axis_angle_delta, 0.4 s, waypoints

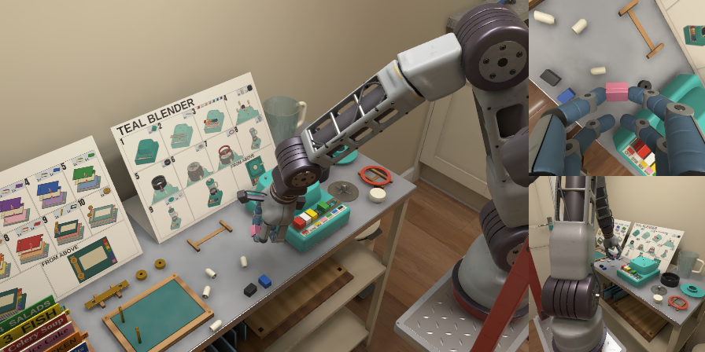R 721 310 99, 32 1 -95, 76 -60 25, 22, tips 18 -18 147, 18 20 147, -18 11 145, -18 -10 145. Base. Camera 139 881 924, 56 -54 -63, -68 -73 2

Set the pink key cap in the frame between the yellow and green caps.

position: -0.5 -3.9 1.6; rotation: 0.47 0.09 -0.88 44.0; gripper: 0.7; thumb: 0.0 0.5 -0.2; index: 0.0 -0.8 -0.2; middle: 0.0 0.0 0.0; ring: 0.0 -0.1 0.0
base: 0.0 0.0 0.0
